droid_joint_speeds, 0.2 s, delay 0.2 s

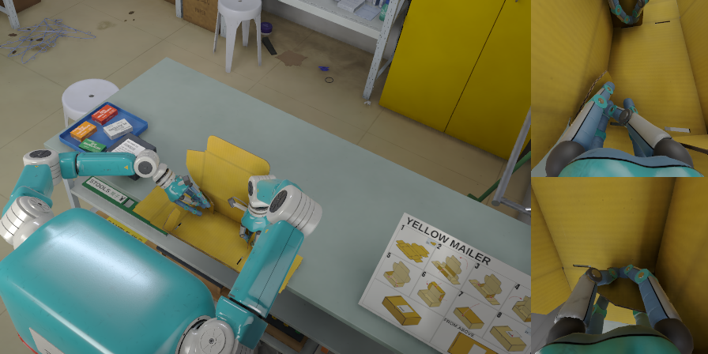R joints 116 23 -129 80 -37 54 -90, 473 -86 825, -14 -1 -99, 72 -69 -10, 1, tips 0 -6 122, 7 0 123, 0 8 122, -7 0 122. L joints 47 54 -50 106 -88 44 -90, 478 109 836, 20 -77 -60, -74 -52 42, 0, tips 0 -19 113, 19 0 131, 0 -23 130, -18 0 131. Torso joints 365. Base. Camera -315 -502 2072, 61 31 -73, 53 -84 9

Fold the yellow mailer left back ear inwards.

[0.00, 0.00, 0.00, 0.00, 0.00, 0.00, 0.00, 1.00, 0.000, 0.000, 0.000, 0.000, 0.000, 0.000, 0.000, 0.000, 0.000, 0.000, 0.000, 0.000, -0.10, 0.22, 0.09, 0.22, 0.15, 0.06, -0.05, 1.00, 0.000, 0.000, 0.000, 0.000, 0.000, 0.000, 0.000, 0.000, 0.000, 0.000, 0.000, 0.000, 0.000, 0.000, 0.000, 0.00]
